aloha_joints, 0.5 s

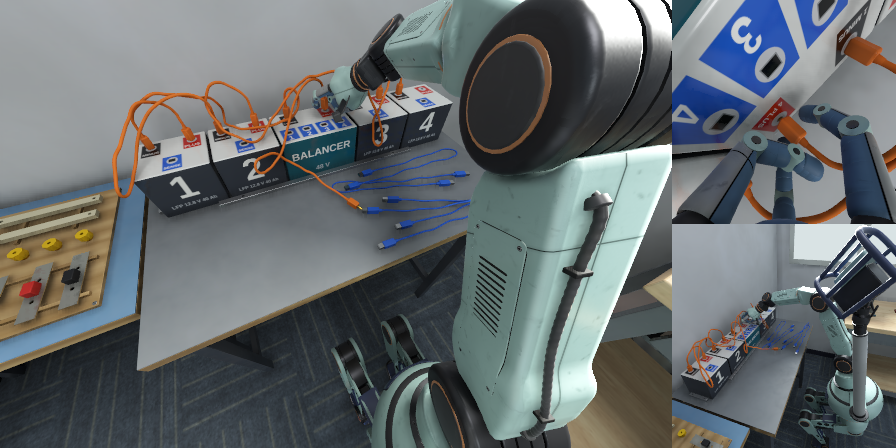R joints 16 11 84 50 39 -66, 674 -54 140, 70 27 -66, 62 24 75, 38, tips 0 28 102, 23 13 147, -23 13 147. Torso joints 34. Base. Camera 87 180 448, 54 -24 -81, -41 -91 0
[0.271, 0.188, 1.470, 0.870, 0.684, -1.146, 0.27, 0.000, 0.028, 0.102, 0.023, 0.013, 0.147, -0.023, 0.013, 0.147, 0.034, 0.000, 0.000, 0.000]

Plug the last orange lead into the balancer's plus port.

[0.212, 0.290, 1.119, 0.409, 1.000, -0.669, 0.27, 0.000, 0.028, 0.102, 0.023, 0.013, 0.147, -0.023, 0.013, 0.147, 0.034, 0.000, 0.000, 0.000]
